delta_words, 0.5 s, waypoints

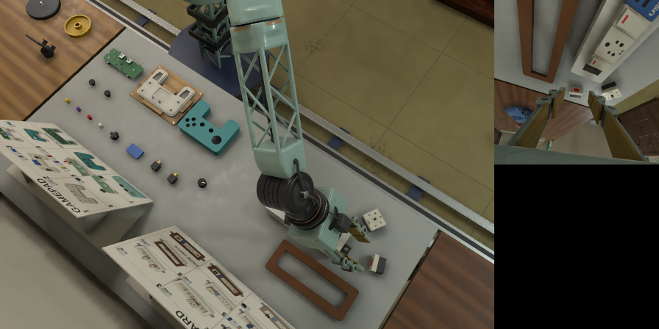R 242 1046 208, 57 80 -20, 34 0 94, 63. Base. Camera 1124, -3 92 39, 100 3 0

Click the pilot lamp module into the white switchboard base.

R right 34 down 48 near 13 tipaway 0 B500500500
